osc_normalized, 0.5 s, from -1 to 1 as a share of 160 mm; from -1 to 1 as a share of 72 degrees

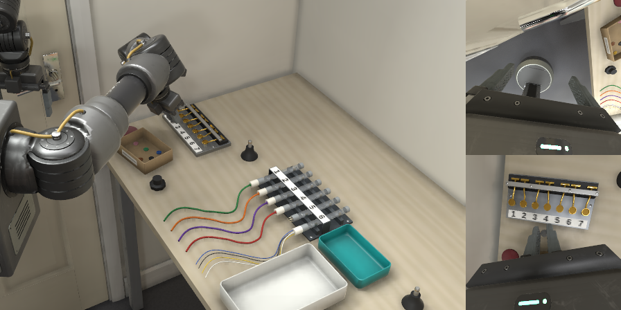R 731 -352 80, 35 -25 -90, -57 -82 0, 14. L 531 -7 219, 0 0 -100, 0 -100 0, 110. Camera -771 -594 1156, 78 4 -62, 7 -100 3

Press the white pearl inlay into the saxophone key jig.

[0.201, -0.251, -0.112, 0.000, 0.000, 0.000, 0.82, 0.000, 0.000, 0.000, 0.000, 0.000, 0.000, -1.00]
